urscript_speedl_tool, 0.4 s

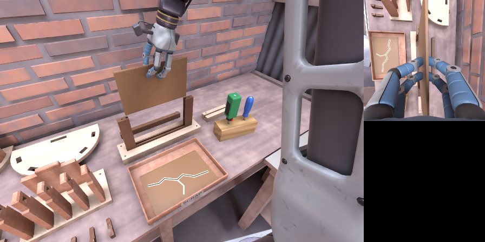R -95 242 520, -34 94 -2, -51 -16 85, 0, tips 18 -7 146, 18 8 146, -18 6 146, -18 -9 145. Base. Head -12 41. Camera 581, 0 66 75, 100 0 0

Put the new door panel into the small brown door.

speedl(in_tool([-0.007, -0.005, 0.023, 0.00, 0.00, 0.00]), a=5)
rq_move(255)
set_thumb([0.000, 0.000, 0.000])
set_index([0.000, 0.000, 0.000])
set_middle([0.000, 0.000, 0.000])
set_ring([0.000, 0.000, 0.000])
set_base([0.000, 0.000, 0.000])
set_head([0.00, 0.00])
